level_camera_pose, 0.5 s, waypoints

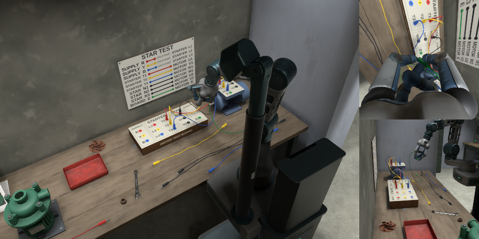R 45 974 1216, -26 91 32, 46 -18 87, 0, tips 0 -22 159, 25 0 161, 0 -23 98, 4 0 144. Base. Camera 2006, -4 67 74, 100 7 0
R511743554474591532546482587000t500500500i500500500m500500500r500500500 B500500500

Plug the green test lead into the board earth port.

R515761574468584544530464588000t500504499i481502492m500499500r507501495
